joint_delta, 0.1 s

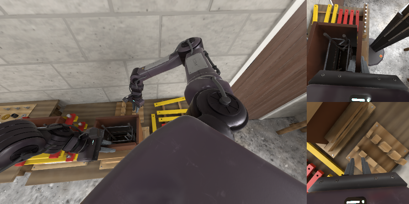R joints 90 59 -121 94 -50 10 35, 460 -286 115, -1 26 -97, 100 0 0, 21. L joints 105 28 -113 118 -45 26 49, 310 -27 274, -36 -38 -85, -70 71 -2, 12. Torso joints 784. Base. Camera 103 -58 755, 38 -46 -80, -77 -64 0

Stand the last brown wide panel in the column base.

L498498502511504476509488 B500500500
